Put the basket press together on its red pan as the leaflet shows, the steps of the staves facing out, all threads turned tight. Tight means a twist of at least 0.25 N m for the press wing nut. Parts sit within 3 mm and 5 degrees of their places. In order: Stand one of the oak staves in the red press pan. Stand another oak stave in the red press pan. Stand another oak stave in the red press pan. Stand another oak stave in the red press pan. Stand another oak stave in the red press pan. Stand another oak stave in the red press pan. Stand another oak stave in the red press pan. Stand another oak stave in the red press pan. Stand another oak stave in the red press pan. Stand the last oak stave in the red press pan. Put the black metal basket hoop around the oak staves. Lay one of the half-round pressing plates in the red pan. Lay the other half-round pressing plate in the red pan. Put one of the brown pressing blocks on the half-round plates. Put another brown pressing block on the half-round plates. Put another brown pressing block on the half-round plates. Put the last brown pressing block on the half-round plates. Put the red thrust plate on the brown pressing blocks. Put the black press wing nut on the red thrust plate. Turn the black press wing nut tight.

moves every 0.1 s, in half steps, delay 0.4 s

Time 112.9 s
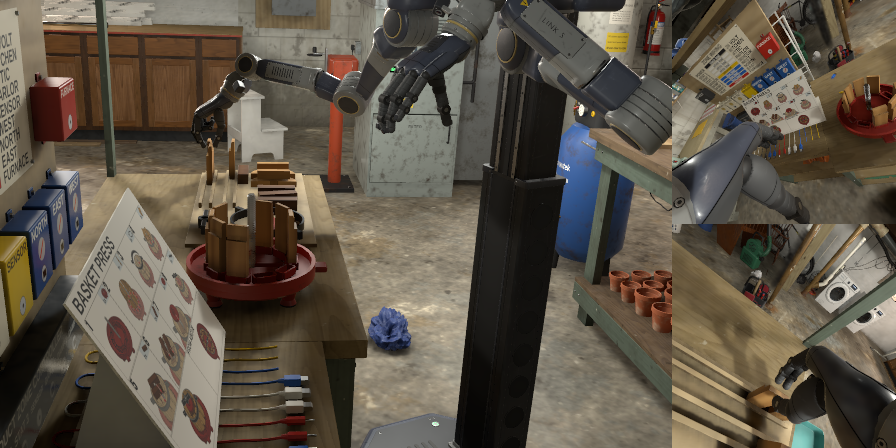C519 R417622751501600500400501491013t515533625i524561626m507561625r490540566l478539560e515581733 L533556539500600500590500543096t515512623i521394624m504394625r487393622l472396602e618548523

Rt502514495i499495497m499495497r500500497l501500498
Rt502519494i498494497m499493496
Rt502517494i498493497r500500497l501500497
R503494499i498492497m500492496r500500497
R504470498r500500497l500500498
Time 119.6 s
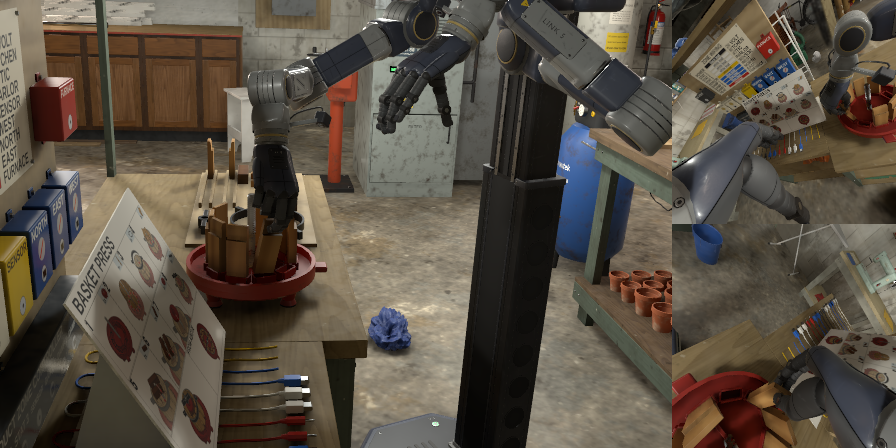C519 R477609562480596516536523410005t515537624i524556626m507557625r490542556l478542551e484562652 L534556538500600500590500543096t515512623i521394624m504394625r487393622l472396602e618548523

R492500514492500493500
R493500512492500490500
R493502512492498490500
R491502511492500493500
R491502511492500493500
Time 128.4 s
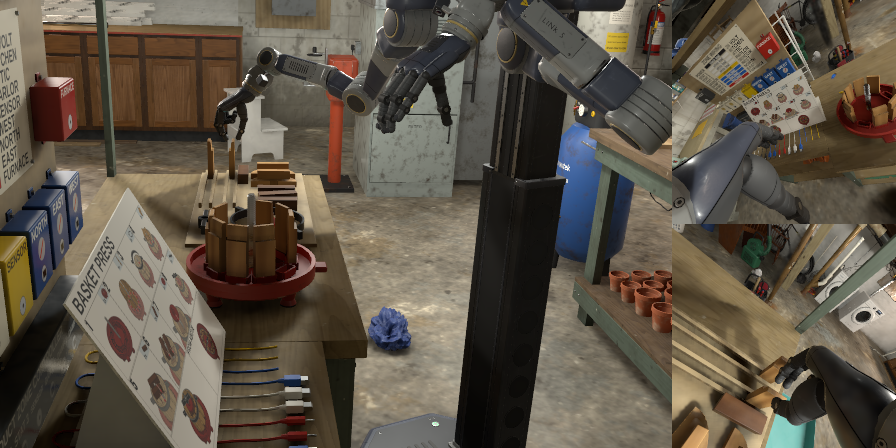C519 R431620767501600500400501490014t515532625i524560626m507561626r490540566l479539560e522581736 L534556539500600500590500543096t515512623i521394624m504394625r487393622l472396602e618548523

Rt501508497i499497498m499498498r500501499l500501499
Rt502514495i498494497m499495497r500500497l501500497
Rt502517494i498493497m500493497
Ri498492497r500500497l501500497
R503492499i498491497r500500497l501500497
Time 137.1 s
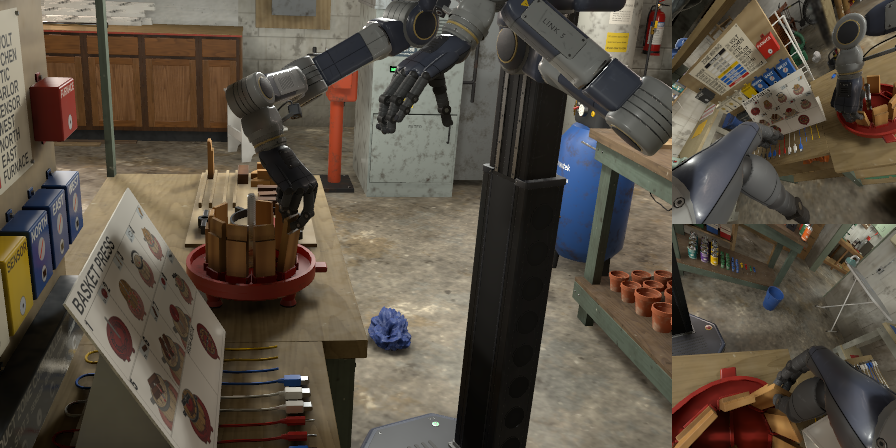C519 R484611571492599508581511443005t515535624i524554625m507556625r490543556l478542551e483561654 L534557538500600500590500543096t515512623i521394624m504394625r487393622l472396602e618548523

R494504510492500493500
R495508511494502494500
R497508510494502494500
R498506508493500496500
R499502506
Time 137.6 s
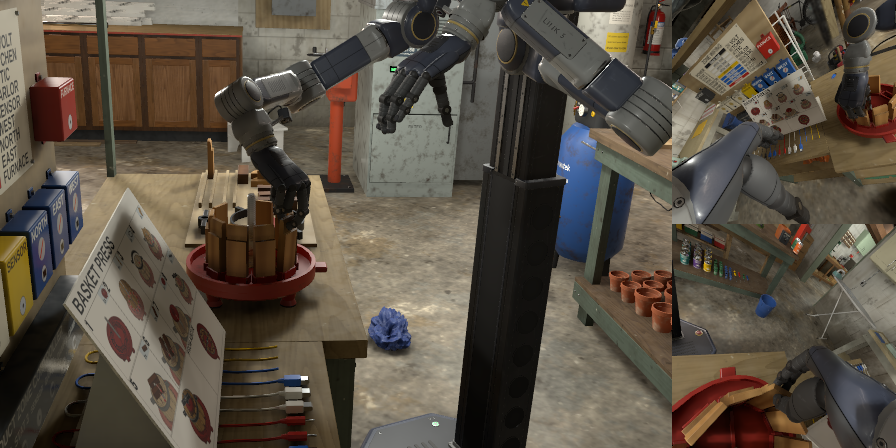C519 R482612573499600501582501442005t515535624i524554625m507556625r490543556l478542551e483565658 L534556538500600500590500543096t515512623i521394624m504394625r487393622l472396602e618548523

hold
hold
Rt502510497i498494498m499495498
Rt500502500i500499500m500499500
Rt500499500i500501500m500501500
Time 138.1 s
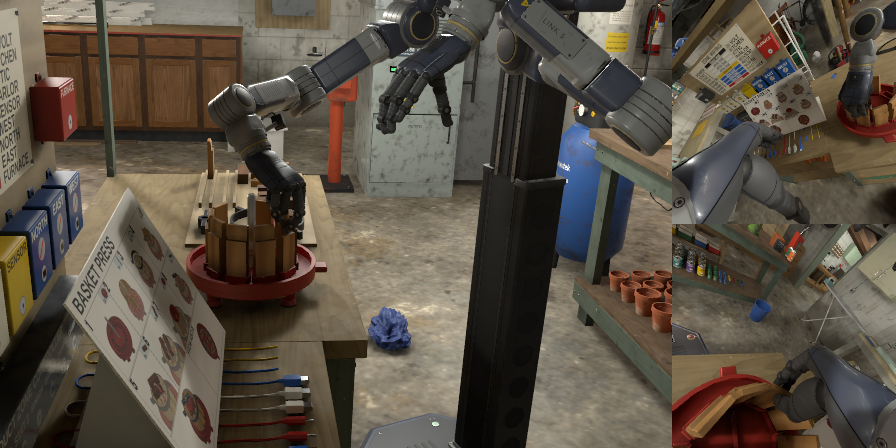C519 R481614574503600496581496442005t515535624i524554626m507556625r490543556l478542551e483567660 L534556538500600500590500543096t515512623i521394624m504394625r487393622l472396602e618548523

Rt500498500i500502500m500502500
Rt500497499i500504499m500504499
Rt500495500i500507500m500507500r500500501l500500501
Rt501493500i500510500m500508500r500498504l500499504
Rt501496500r500499503l500499503
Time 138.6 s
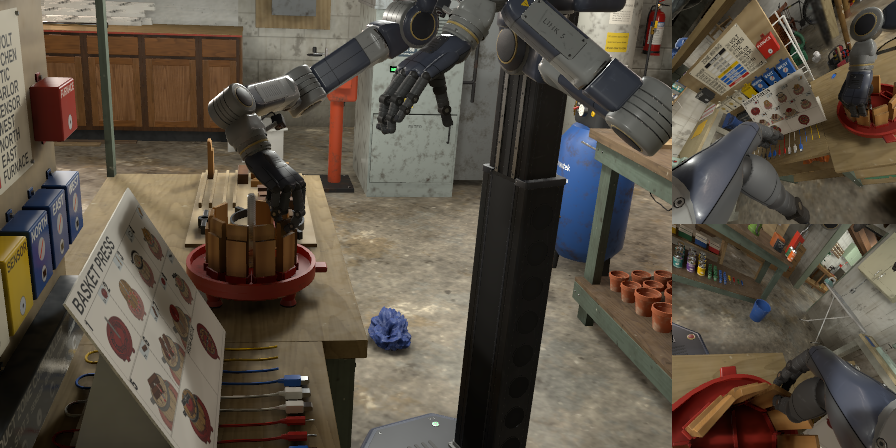C519 R481614574502600496581496442009t514533624i524556626m507557625r490543556l478542551e483567660 L534556538500600500590500543096t515512623i521394624m504394625r487393622l472396602e618548523

Ri500504500m499503500r500498506l501498505
Rl500500503
Rr500500504l500500503
Rr500500502l500500502
R501490503r500500502
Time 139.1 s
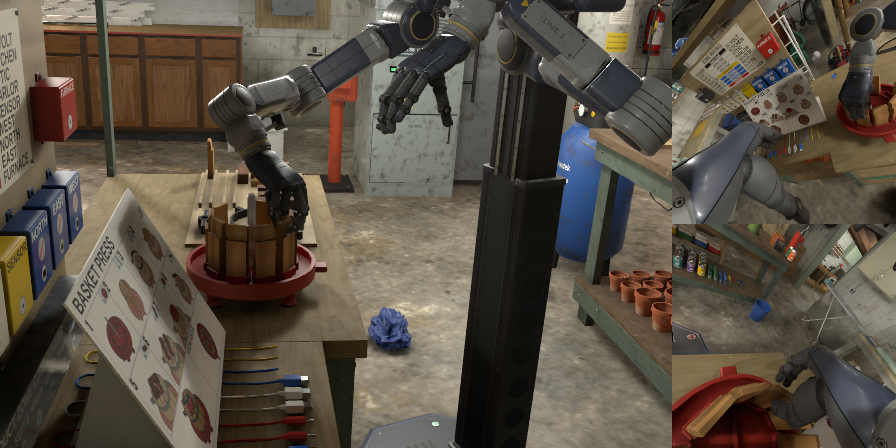C519 R481614574503600496581496442024t515527624i524566626m507566625r490541560l478540555e483567660 L534556538500600500590500543096t515512623i521394624m504394625r487393622l472396602e618548523

R501458503r500500502
R497432512500504500500r500500502l500500501
R488430542500514500500e479488546
R479444574500524500500e482506580
R472472596501532498500l501499501e494526599
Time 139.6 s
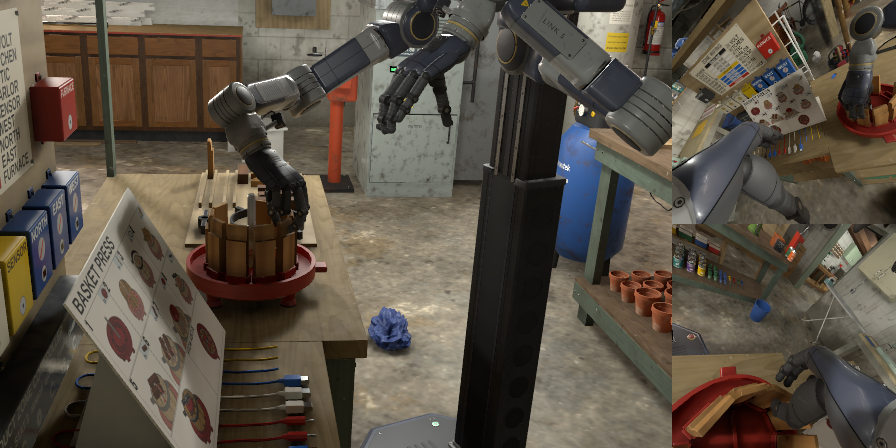C519 R481610574503600496581496442024t515527624i524566626m506566625r490540565l478540558e483566660 L534556538500600500590500543096t515512623i521394624m504394625r487393622l472396602e618548523

R469494605501536498500e509538604
R469504605501536498500e520538601
R470506603502536501500
R468506602502536501500
R467506604503536499500
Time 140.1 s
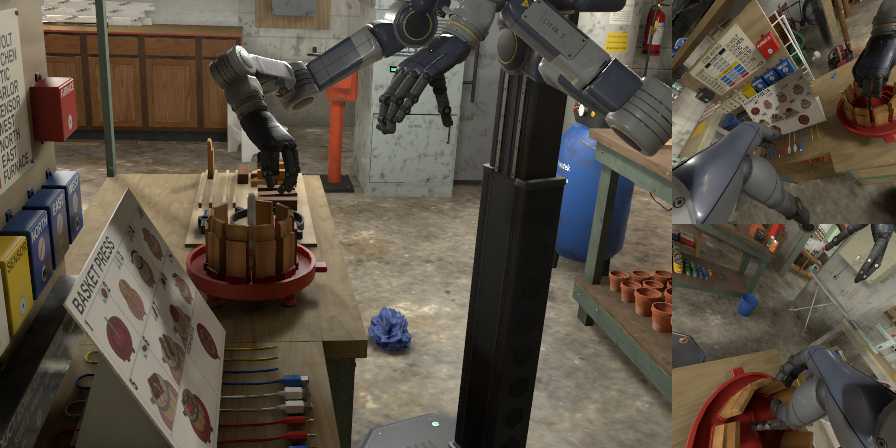C519 R474599594502600496565496424024t515527624i524566626m506566625r490540566l479539560e480570682 L534556539500600500590500543096t515512623i521394624m504394625r487393622l472396602e618548523

R467506604501538498500e548526576
R467506604500538500500e552522569
R469508605502536501500e554520558
R469508605503536499500e552520550
R468506602503536499500e551516543
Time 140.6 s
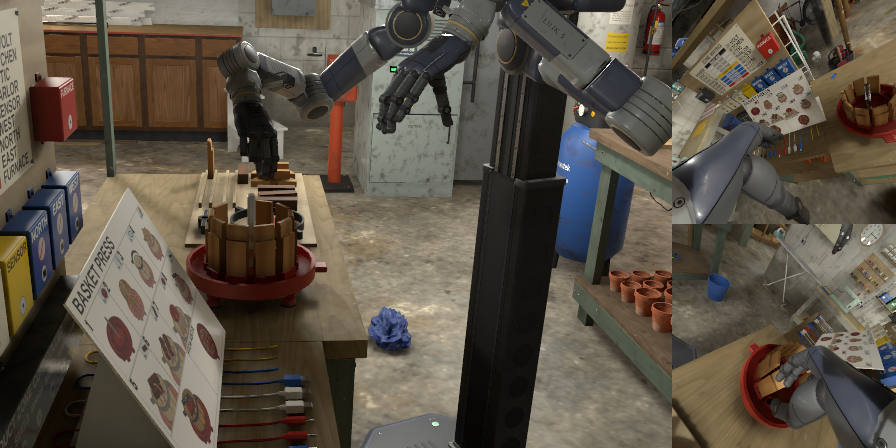C519 R464601622500600496534496406024t515527624i524566626m506566625r490540566l479539560e491579706 L534556538500600500590500543096t515512623i521394624m504394625r487393622l472396602e618548523

R467506601503536499500e548514536
R468506602503536499500e547510531
R468506602500536500500e543510529
R467506604500538500500e539506524
R467506604503538499500e534504521
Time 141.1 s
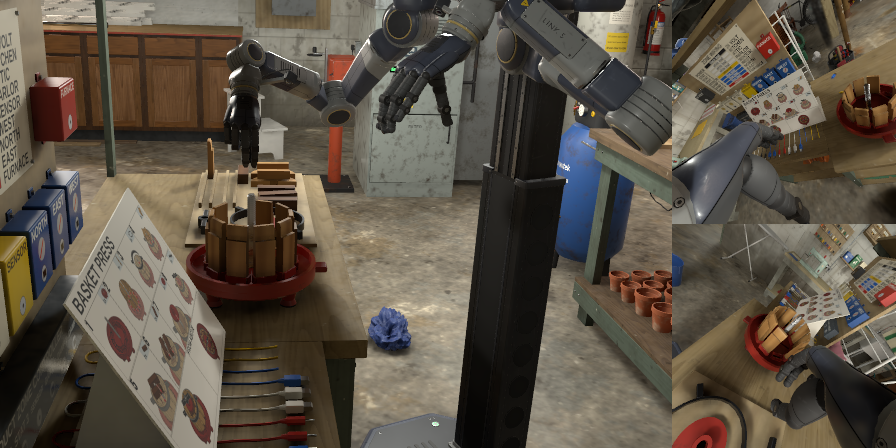C519 R455603650499600497500497400024t515527624i524566626m506566625r490540566l479539560e506585720 L534556539500600500590500543096t515512623i521394624m504394625r487393622l472396602e618548523

R468506602503536499500e529500518
R468506602500536500500e525498517
R468506602502536501500e520496517
R467506604503538499500e514494515
R468506602501538498500e510492515
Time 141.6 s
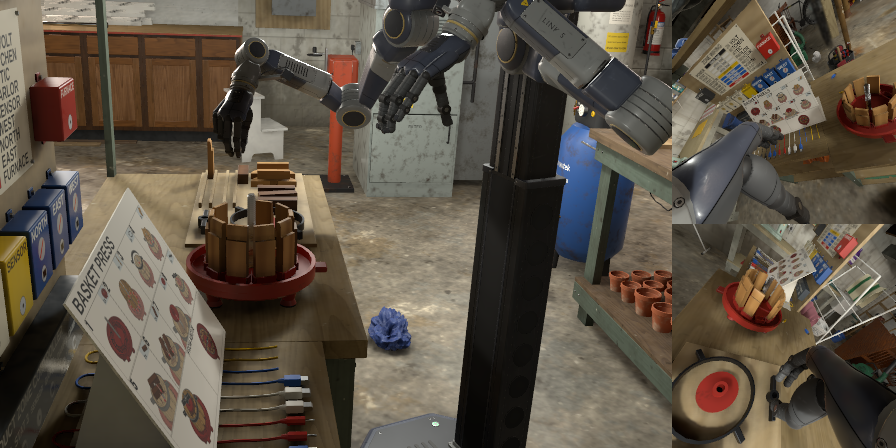C519 R445605678499600498465498406024t515527624i524566626m506566625r490540566l479539560e517586726 L534556539500600500590500543096t515512623i521394624m504394625r487393622l472396602e618548523

R468506602502538501500e507490516
R468506602502536501500e502488515
R468506602500536500500e497484517
R468504602500538500500e494482517
R468504602503538499500
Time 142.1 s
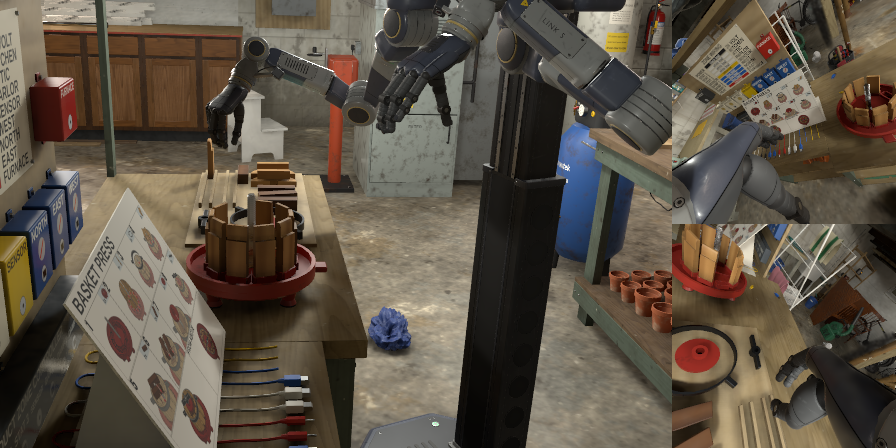C519 R435607706499600499435499424024t515527624i524566626m506566625r490540566l479539560e521585731 L534556539500600500590500543096t515512623i521394624m504394625r487393622l472396602e618548523

R468506602503538499500
R468506600502536501500
R468506600502536501500
R468506600502536501500e476468516
R468508602502538501500e474462517
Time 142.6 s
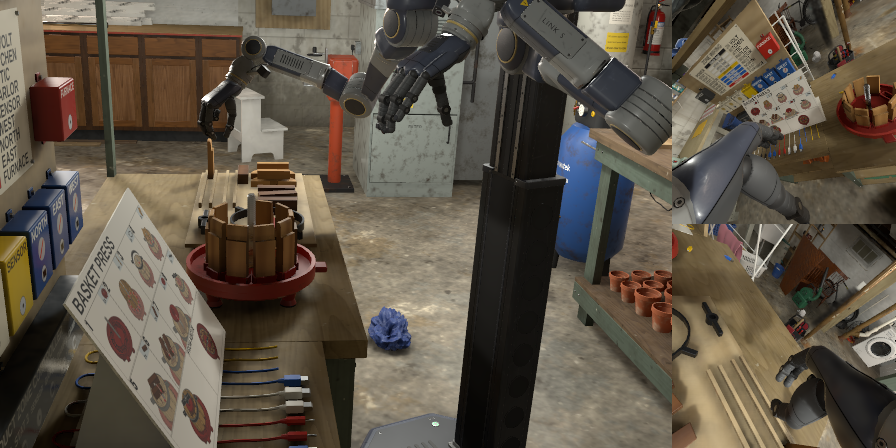C519 R426609734500600499412500452024t515527624i524566626m506566625r490540566l479539560e519580735 L534556539500600500590500543096t515512623i521394624m504394625r487393622l472396602e618548523

R472514593502534501500
R478526566502524501500
R489532538502516501500
R496518514
hold
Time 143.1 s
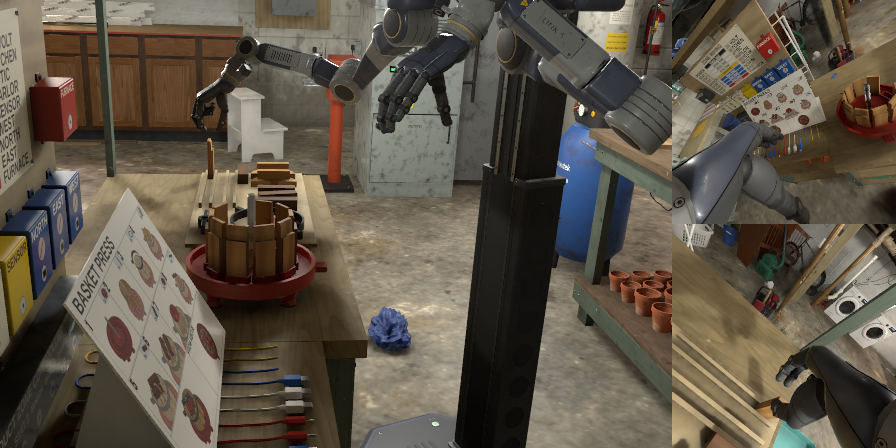C519 R416612761500600499401500484024t515527624i524566626m506566625r490540566l479539560e511571739 L533556539500600500590500543096t515512623i521394624m504394625r487393622l472396602e618548523

R501498498
hold
hold
hold
hold
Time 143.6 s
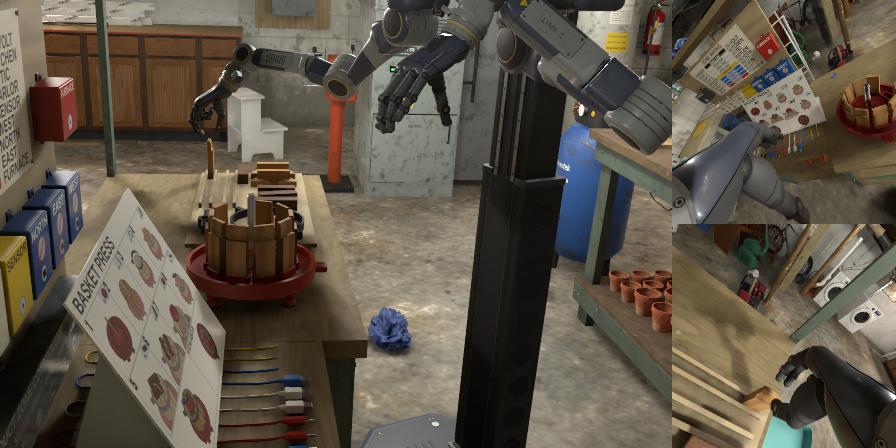C519 R414616766500600500400500491024t515527624i524566626m506566625r490540566l479539560e509570738 L533556539500600500590500543096t515512623i521394624m504394625r487393622l472396602e618548523

R502498497
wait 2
R501512498i500498500m500498500
R501528498t500503501i500494500m500495500
R501532498
R503528499t500504500i500494500m500495500
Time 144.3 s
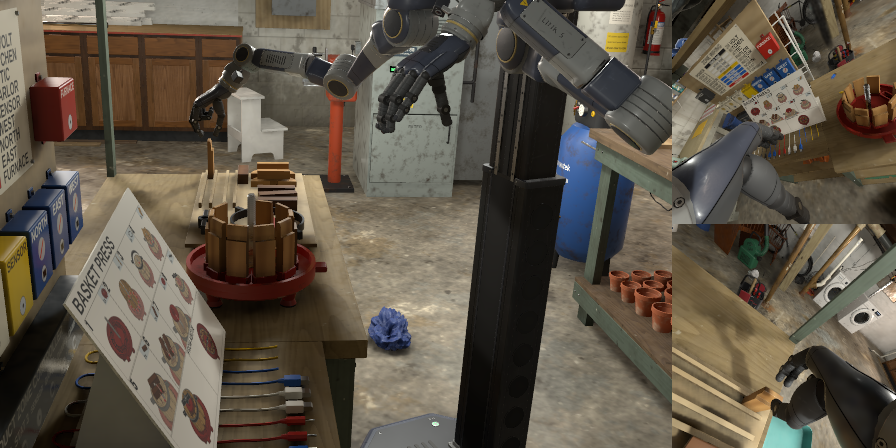C519 R414616766500600500400500491024t515527624i524566626m506566625r490540566l479539560e509570738 L533556539500600500590500543096t515512623i521394624m504394625r487393622l472396602e618548523

R503516499t500505500i500494500m500495500
Rt500506500i500494500m500495500
Ri500494500m500495500
Rt500506500i500494500m500495500
Rt500500499i499499499m500494499
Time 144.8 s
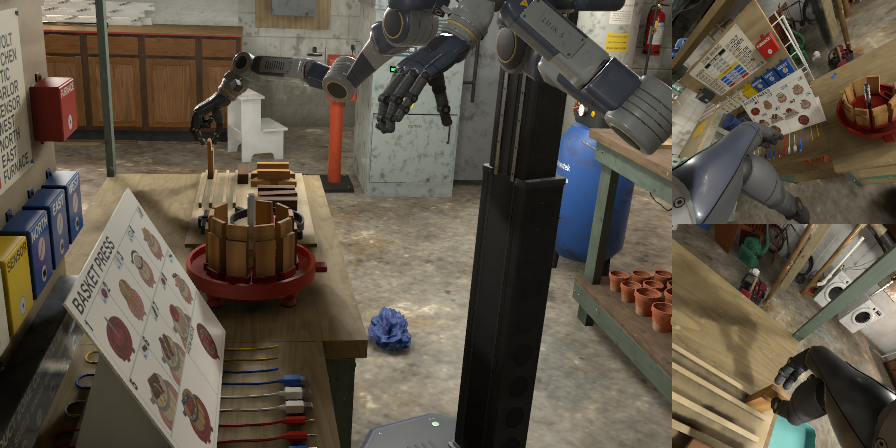C519 R414623766500600500400500491015t515530625i524560626m506561625r490540566l479539560e508571736 L533556539500600500590500543096t515512623i521394624m504394625r487393622l472396602e618548523

Rt500508498i498495498m500498499r500500499l500500499
Rt501515495i498494497m500496497r500500497l500500498
R503494499t502521493i498492496m499495496l500500497
R504472498t502518493r500500497
R505448491500498500500t502518494i498490496m499492496r500500497l501501497
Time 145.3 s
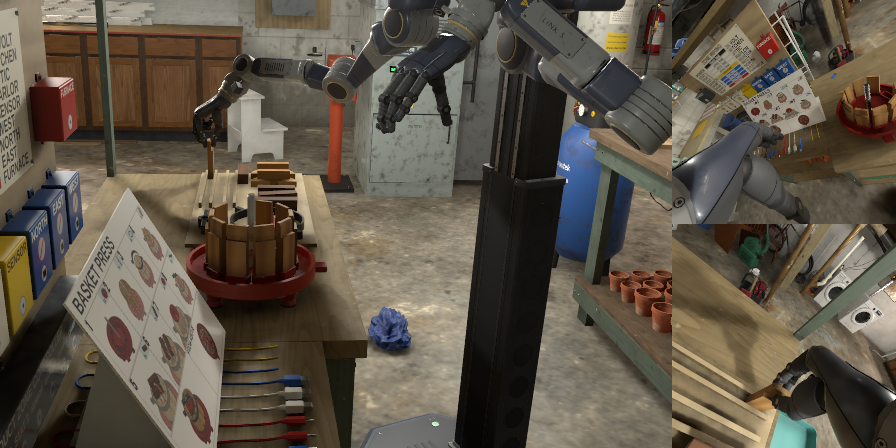C519 R414623766500600500400500491007t515532625i524554626m506554626r490540566l479539560e508571736 L534556539500600500590500543096t515512623i521394624m504394625r487393622l472396602e618548523

R512442461499486502500i498490497
R520448425498474503500t502517495r500500497l501501498e528518503
R525462405498468503500r500500497l500500498e530526497
R526470399498466503500e524526491
R526476396495466504500t502517494r499501497l500500498e517526487
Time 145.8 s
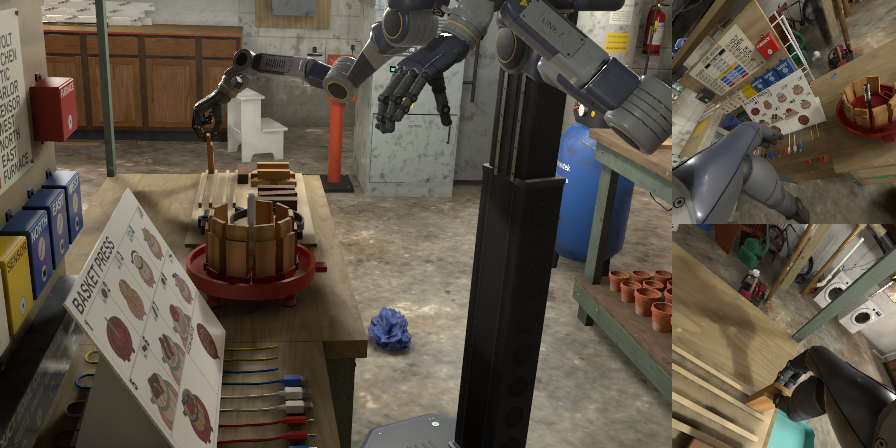C519 R414616764500600500401500489005t515535624i524555626m506556625r491540562l479540556e511572737 L533556539500600500590500543096t515512623i521394624m504394625r487393622l472396602e618548523

R524478398495466504500e513522487
R526480399495464504500
R526478399493464503500r500501499l500501499
R524478398495464501500
R523478400495464501500
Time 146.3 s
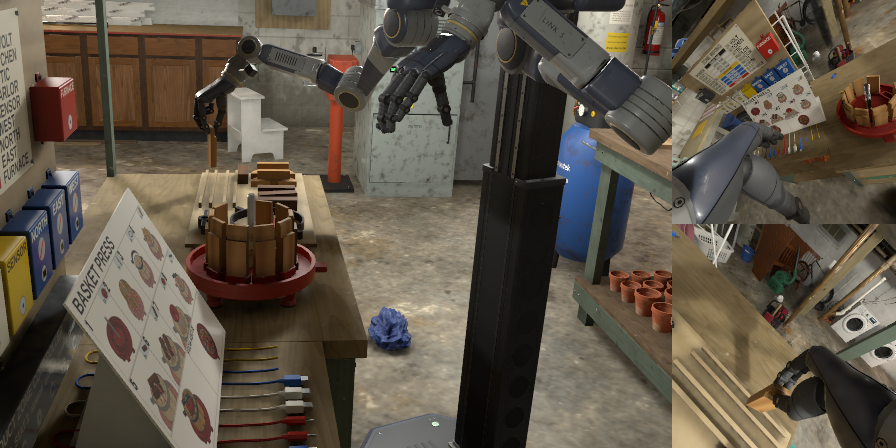C519 R421607738496600497408495460005t515535625i524554626m506556625r490541558l479540553e517579735 L533556539500600500590500543096t515512623i521394624m504394625r487393622l472396602e618548523

R523478400493466503500r500501499l500501499e492506490
R523478400493466503500e491504492
R526478399495466501500e484502488
R525478401495466501500e479500485
R525478401495466501500e474498484
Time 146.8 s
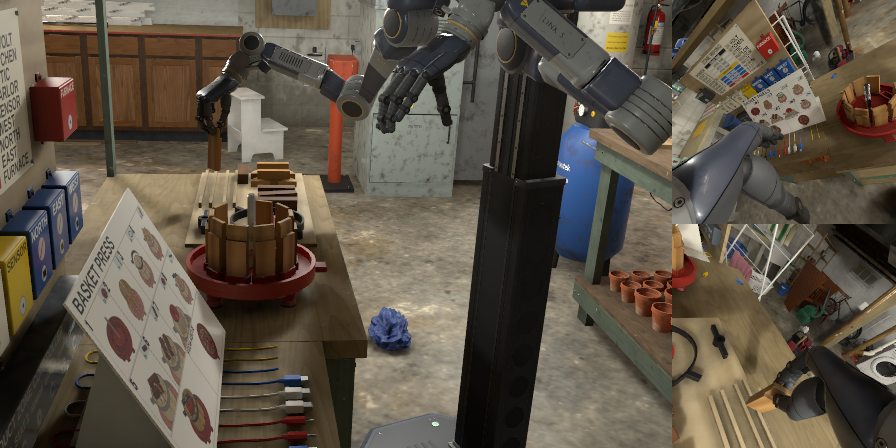C519 R427602710495600492427491432005t515535625i524554626m506556625r490542557l478541552e517583731 L533556539500600500590500543096t515512623i521394624m504394625r487393622l472396602e618548523

R523478400495464501500e470496484
R522478401493464500500e465494481
R522478401493466500500e461492479
R522478401493466500500e460488478
R524478402495466501500
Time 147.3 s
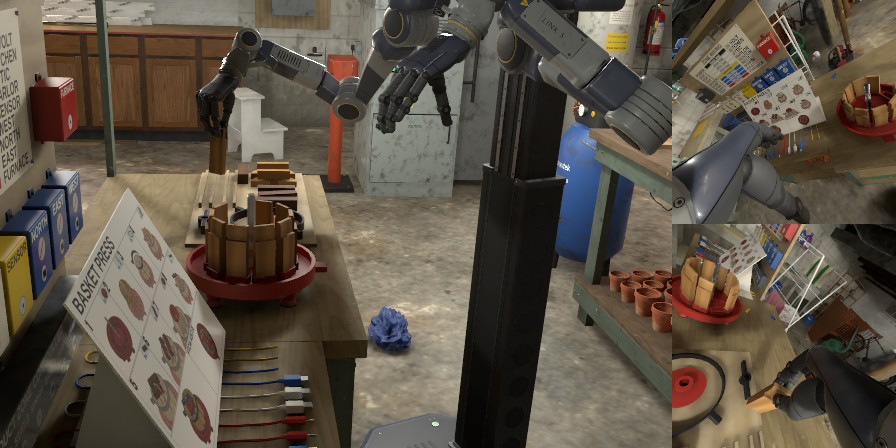C519 R434596682497599486452486413005t515535625i524554626m506556625r490542556l478542551e511583727 L534556539500600500590500543096t515512623i521394624m504394625r487393622l472396602e618548523

R524478402496466500500
R523478400494466499500
R523478400494466499500
R522478401494466499500e447474456
R522478401494468499500e447470452
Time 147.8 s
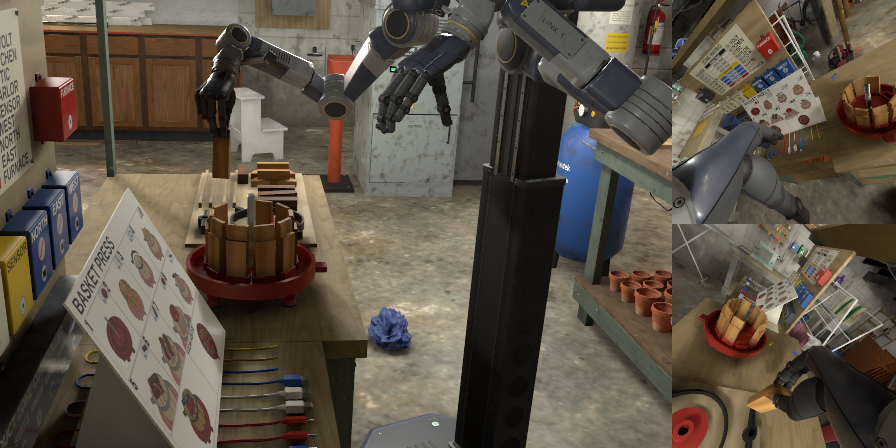C519 R440590655502598481483481403005t515535625i524554626m506556625r490542556l478542551e500579720 L533556539500600500590500543096t515512623i521394624m504394625r487393622l472396602e618548523

R522478401494468499500e450470439
R522478401494466499500e451468430
R523482404494466499500e456468426
R519494423495474497500e469476435
R513502447497482498500e484484453
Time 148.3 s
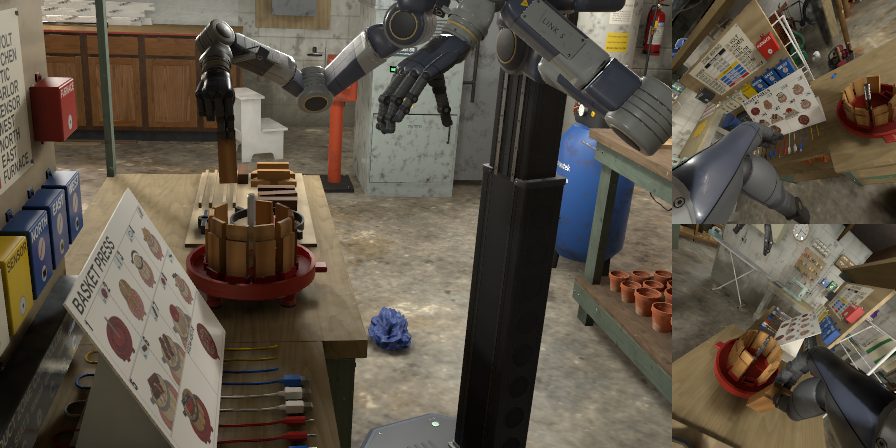C519 R447585627511597478514477404005t515535625i524554626m506556625r490542556l478542551e486572706 L533556539500600500590500543096t515512623i521394624m504394625r487393622l472396602e618548523

R508504475
hold
hold
hold
hold
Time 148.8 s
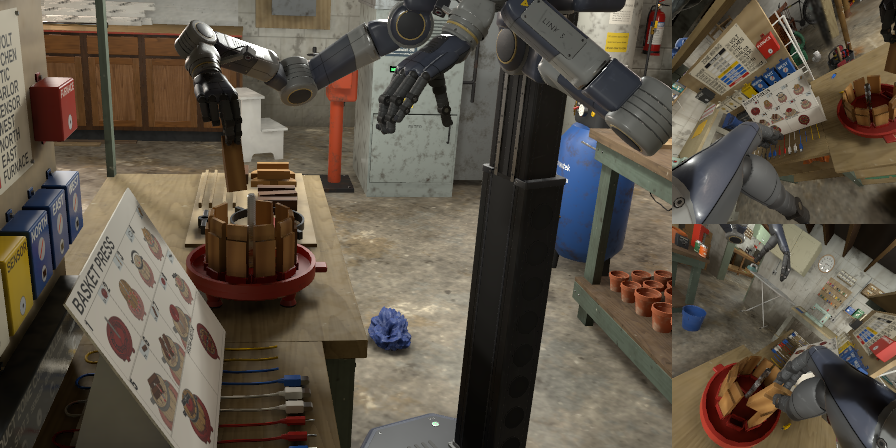C519 R452583606519596479537473411005t515535625i524554626m506556625r490542556l478542551e479566692 L534557538500600500590500543096t515512623i521394624m504394625r487393622l472396602e618548523

hold
R501500503
R500500504
hold
hold
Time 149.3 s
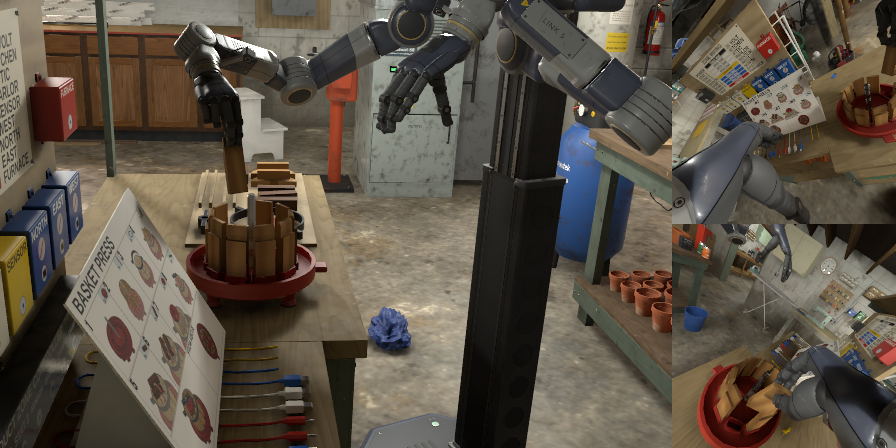C519 R452583606518596478537473411005t515535625i524554626m506556625r490542556l478542551e479567692 L534556539500600500590500543096t515512623i521394624m504394625r487393622l472396602e618548523

hold
hold
R506510501499504497500
R509524501500508493500
R508546502
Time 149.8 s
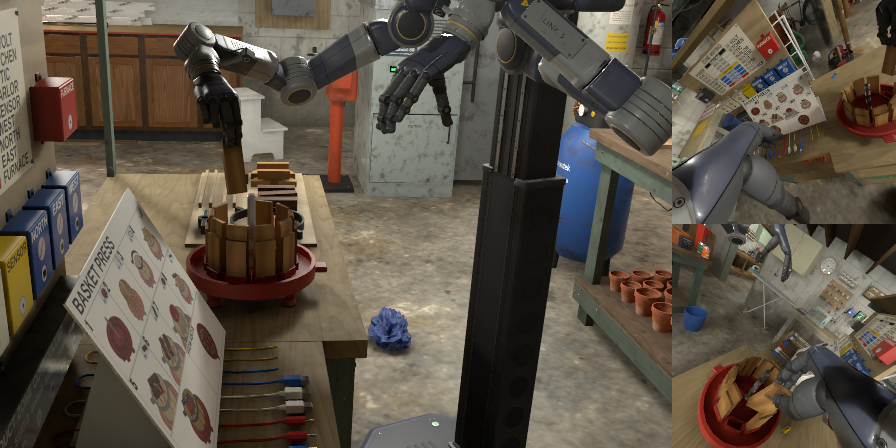C519 R452583606518596478537473411005t515535625i524554626m506556625r490542556l478542551e479567692 L534556539500600500590500543096t515512623i521394624m504394625r487393622l472396602e618548523

R503564502501502498500
R502574501
R502574501
R502566504e513518498
R502554504e509512501
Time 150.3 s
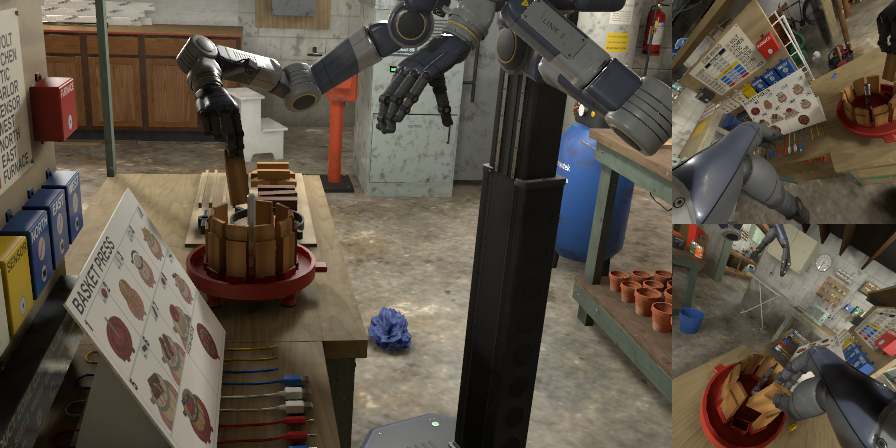C519 R453593606521595478532472410005t515535625i524554626m506556625r490542556l478542551e482572692 L534556539500600500590500543096t515512623i521394624m504394625r487393622l472396602e618548523

R501530503
R502508501
hold
hold
Rt503517494i498490496m500493497r500501500
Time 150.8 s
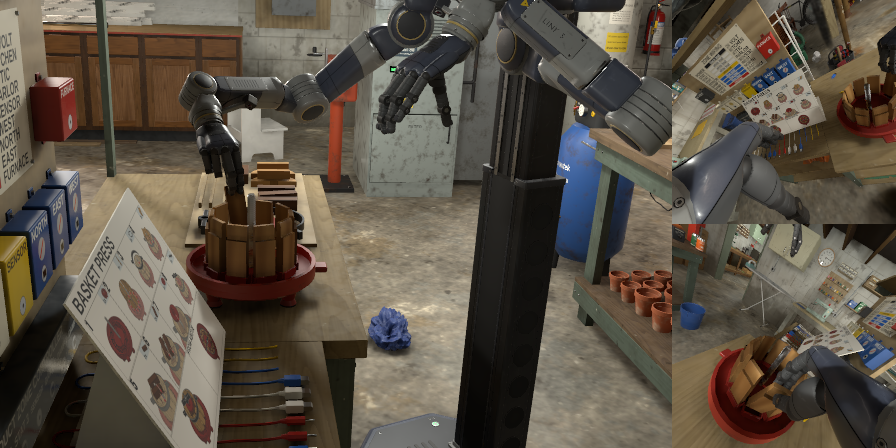C519 R453609606521595478532472410005t515535625i524554626m506556625r490542556l478542551e486577692 L534556539500600500590500543096t515512623i521394624m504394625r487393622l472396602e618548523

hold
hold
hold
R502498504499502502500
R502500504498504503500
R501504503498504503500
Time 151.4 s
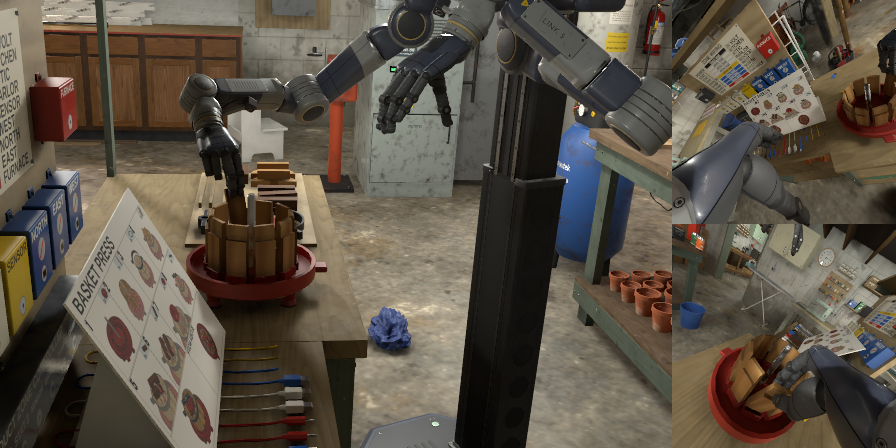C519 R453609606521595478532472410005t515535625i525554626m507556625r490543556l478542551e486577692 L534556538500600500590500543096t515512623i521394624m504394625r487393622l472396602e618548523

R499504502
R498504503
R495504504
R495502504
R503500499503500502500
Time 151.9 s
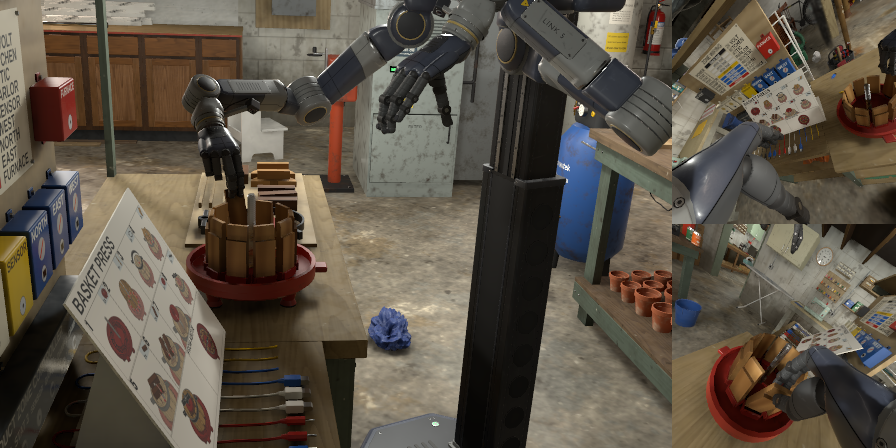C519 R453609606518595476531472409005t515535625i525554626m507556625r490543556l478542551e487578693 L534556539500600500590500543096t515512623i521394624m504394625r487393622l472396602e618548523

R508500495508500507500
R510500492509500508500
R510502492509500508500
R510502492508500507500t504518494m499492497
R511500493508500507500
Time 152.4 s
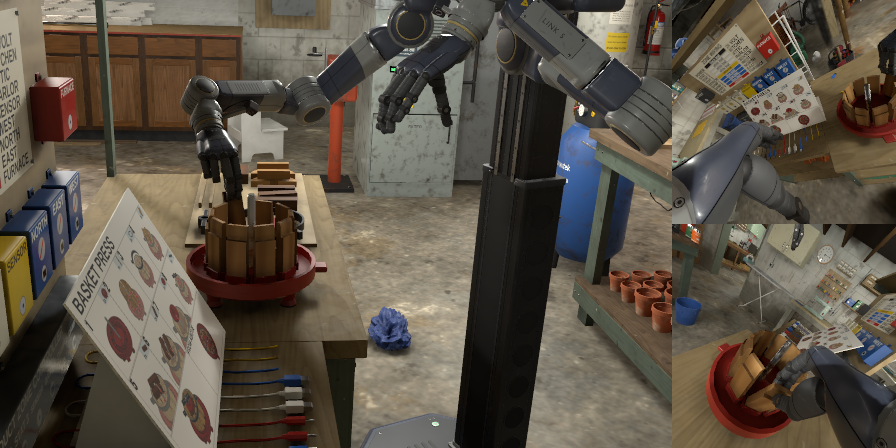C519 R452610606516596479531475408005t515535625i525554626m507556625r490543556l478542551e486578693 L534556539500600500590500543096t515512623i521394624m504394625r487393622l472396602e618548523

R511500493508498507500
R510502492508498507500
R509502494509500508500
R509504494508500507500
R508506495506500506500
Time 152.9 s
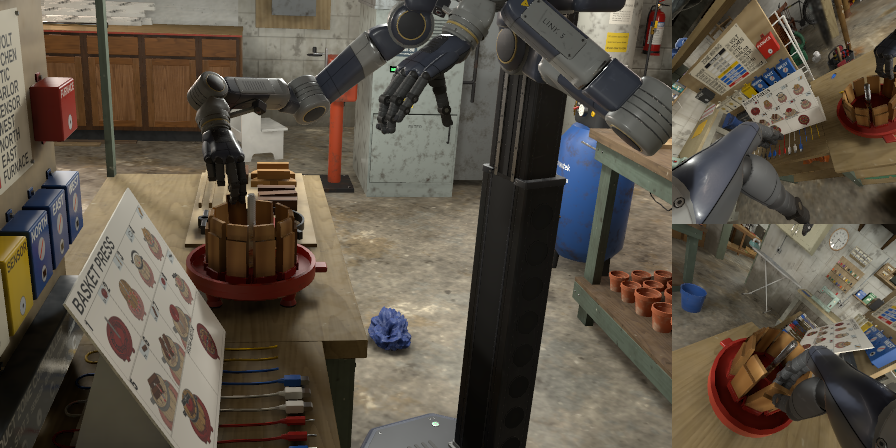C519 R454611603510599487533484407005t515535625i525554626m507556626r490543556l478542551e486577692 L534556538500600500590500543096t515512623i521394624m504394625r487393622l472396602e618548523

R509506496506500506500
R509508496506500506500
R508508495507500504500
hold
hold
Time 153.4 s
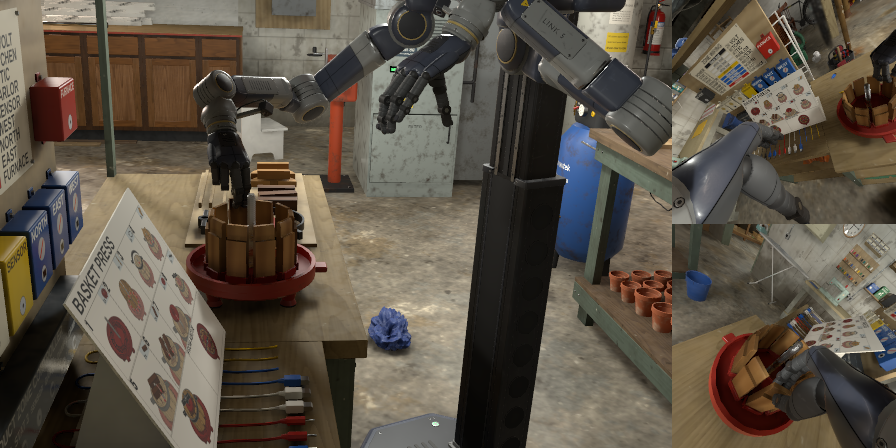C519 R456613602503600494534493406005t516535625i525554626m507556626r490543556l478542551e485576690 L534556538500600500590500543096t515512623i521394624m504394625r487393622l472396602e618548523

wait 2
Lr500502501
Li501500500m501500500r500525500l501510505
Li502500500m502500500r501555484l504540505
Li502500500r502560458l507562484
Lr502539446l506552457
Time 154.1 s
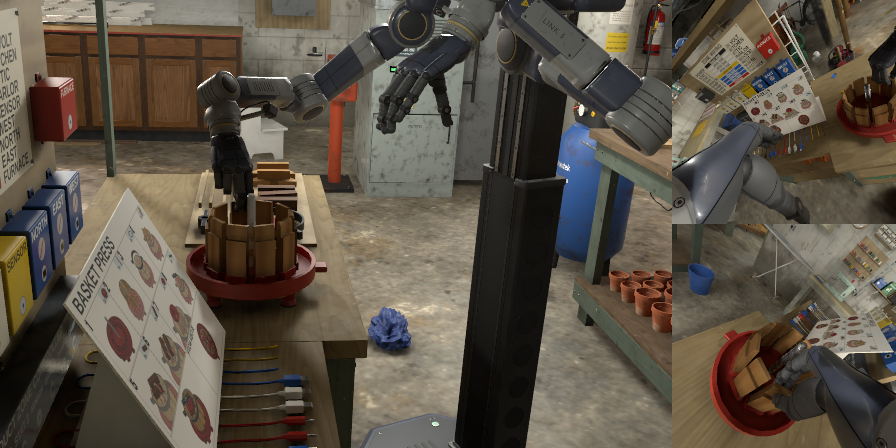C519 R457614601502600497534496406005t515535625i525554626m507556626r490543556l478542551e485576690 L534556538500600500590500543096t515512623i521394624m504394625r487393622l472396602e618548523

Ll503525456
Rm499492496 Li501500500l500503473
Lr500499496l500500493
Rt503513496i498494498m499494497 L499502509t500495501i500508501m500505500l501499496
Rt501504499i499498499m500498499 L490518532502498501500t500488501i500515501m500512500r500500499
